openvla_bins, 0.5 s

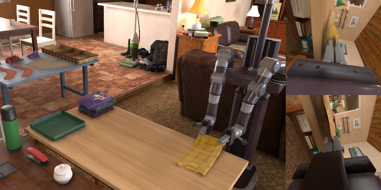R 355 243 1668, -46 36 -81, 2 -91 -42, 6. L 454 278 1597, -72 27 -63, 3 -90 -42, 7. Base. Camera 1711, 5 -91 -40

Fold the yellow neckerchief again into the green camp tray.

127 99 111 139 129 117 1 129 99 112 139 139 126 18 128 128 128
